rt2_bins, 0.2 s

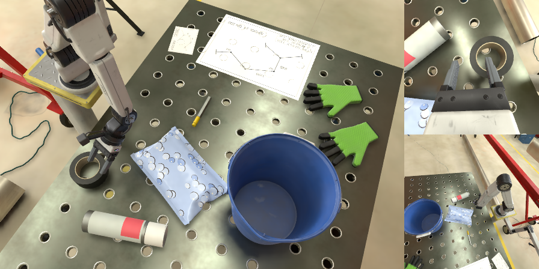R 301 -219 104, -22 -71 -67, -96 29 0, 50. Camera 746 -430 995, -20 44 -88, 90 43 1

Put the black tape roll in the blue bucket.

0 127 126 121 128 128 128 67
